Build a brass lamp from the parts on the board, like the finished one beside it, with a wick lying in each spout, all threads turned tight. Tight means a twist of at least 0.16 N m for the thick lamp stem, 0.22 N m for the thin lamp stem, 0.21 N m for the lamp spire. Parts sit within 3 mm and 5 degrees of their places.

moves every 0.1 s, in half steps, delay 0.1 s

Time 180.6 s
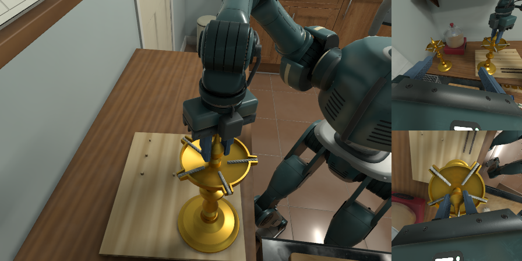C545 R511599331500600500591500542029e528548403 L582566287409537482497536593110e667603263

R500500500500576500500
R500500500500564502500
R500500500500534500500
R500500500500514500500
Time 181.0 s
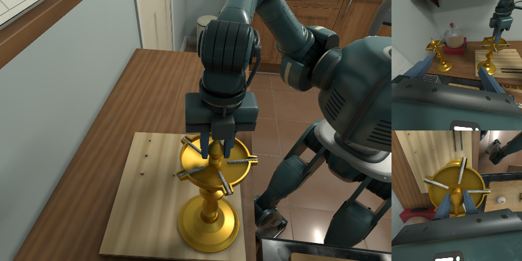C545 R512599331500600500600500503029e531546403 L582566287409537482497536593110e667603263

hold
hold
R500500500500500500514
hold
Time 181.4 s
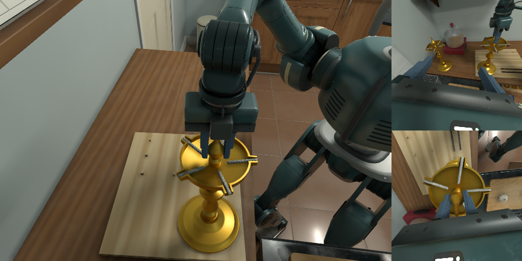C545 R511599331500600500600500501033e531546403 L582566287409537482497536593110e667603263

hold
hold
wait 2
R500496486
R500490470
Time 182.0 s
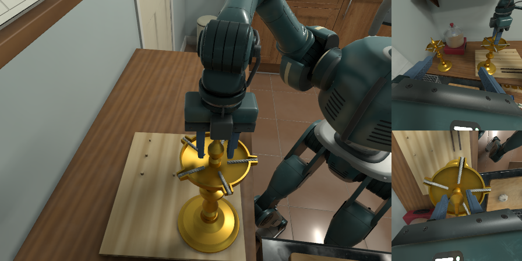C545 R511599330500600500600500501043e532546401 L582566287409537482497536593110e667603263

R509482454502492500500
R519476452506478500500
R540476471512452502500
R558476495518426506500
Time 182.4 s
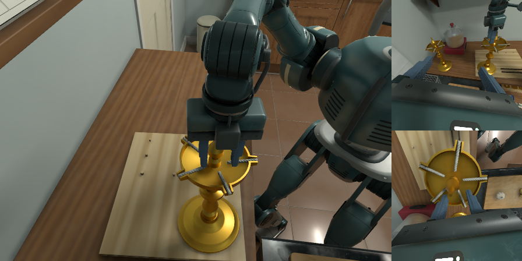C545 R514594322500600503599500513043e536549390 L582566287409537482497536593110e667603263

R566472507522412508500
R566474507520412510500
R564476505518412514500
R562474505516414516500
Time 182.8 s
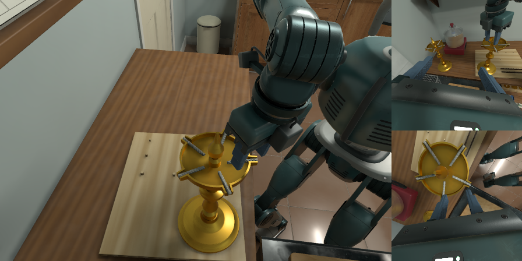C545 R528589322486598514572500569043e543545389 L582566287409537482497536593110e667603263

R562474501512416518500
R560476499508416518500e534468526
R558476497504418520500e528468532
R558474495502420520500e518472536
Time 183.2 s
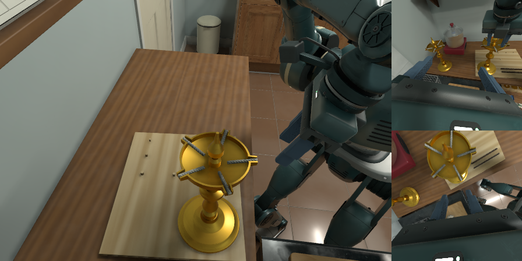C545 R541584322465593506517500599043e550538394 L582566287409537482497536593110e666604262

R560476493500420520500
R560478493496422518500
R560476493492424516500
R562476493490426516500
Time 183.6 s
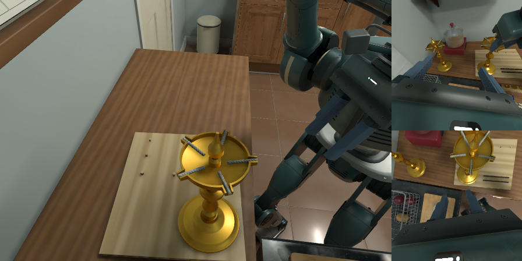C545 R554579321455587480459500591043e550534402 L582566287409537483497536593110e667603263

R562478491488428514500
R564478491488426512500
R564478493486428510500
R564480493484430508500
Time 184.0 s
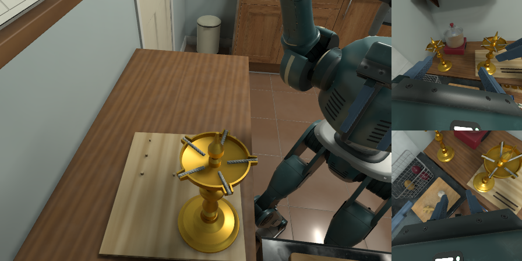C545 R568574319465579449417500556043e544535410 L582566287409537483497536593110e667603263

R552484495486444504500e468514522
R528492498492470502500e482508512
Re494502504
hold
